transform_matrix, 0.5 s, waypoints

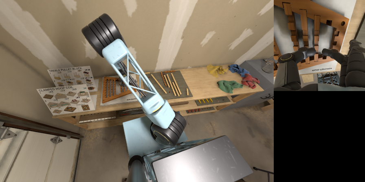R 636 115 78, -1 -15 -99, -14 -98 15, 18, tips 0 -23 158, 30 103 173, 0 18 161, -30 98 175. Base. Head -16 57. Camera 7 185 929, 52 -15 -84, -27 -96 0
matrix: 0.990 -0.139 -0.013 0.636 -0.139 -0.979 -0.150 0.115 0.009 0.151 -0.989 0.078; gripper: 0.018; thumb: 0.000 -0.023 0.158; index: 0.030 0.103 0.173; middle: 0.000 0.018 0.161; ring: -0.030 0.098 0.175
base: 0.000 0.000 0.000
head: -0.278 1.001

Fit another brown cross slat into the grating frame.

matrix: 0.989 -0.146 -0.022 0.648 -0.147 -0.977 -0.155 -0.069 0.001 0.156 -0.988 0.111; gripper: 0.017; thumb: 0.000 -0.022 0.158; index: 0.030 0.124 0.157; ring: -0.030 0.124 0.157
